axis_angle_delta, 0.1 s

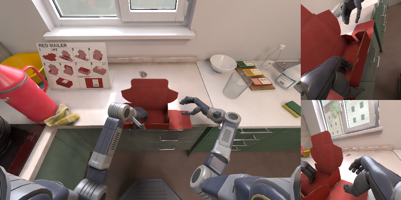R 516 -185 869, 11 81 -57, 94 11 33, 44, tips 15 17 124, 21 77 126, 4 76 125, -12 77 122, -27 79 109. L 443 58 822, -6 11 -99, -75 66 12, 64, tips 17 -7 124, 20 -87 125, 4 -84 125, -12 -80 121, -27 -82 109. Base. Head 0 52. Camera 106 -1 1467, 62 0 -79, 0 -100 0

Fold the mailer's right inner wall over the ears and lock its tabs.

right position: -0.8 -1.7 0.2; rotation: -0.44 -0.87 0.22 9.1; gripper: 4.5; thumb: 0.0 0.0 0.0; index: 0.0 0.0 0.0; middle: 0.0 0.0 0.0; ring: 0.0 0.0 0.0; little: 0.0 0.0 0.0
left position: -0.4 0.3 -1.1; rotation: 0.60 0.80 -0.02 2.6; gripper: 6.1; thumb: -0.1 -0.2 0.0; index: 0.1 0.1 0.1; middle: 0.0 0.1 0.0; ring: 0.0 0.0 0.0; little: 0.0 0.0 0.0
base: 0.0 0.0 0.0
